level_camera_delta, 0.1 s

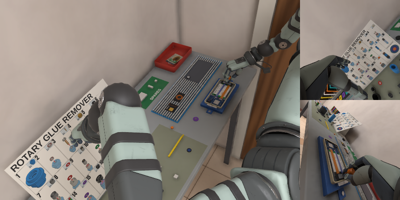R 260 838 911, -34 94 -5, -94 -34 -10, 0, tips 12 34 103, 21 47 106, 5 40 103, -8 36 47. L -196 547 391, 0 100 0, 84 0 -54, 81, tips 13 10 103, 18 -89 104, 3 -89 105, -11 -90 102. Base. Camera 879, -8 71 70, 99 11 0

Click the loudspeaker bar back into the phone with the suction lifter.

R496491500503500486500t501510496i498493497m500498500r500499500 L500501500500500500500 B500500500
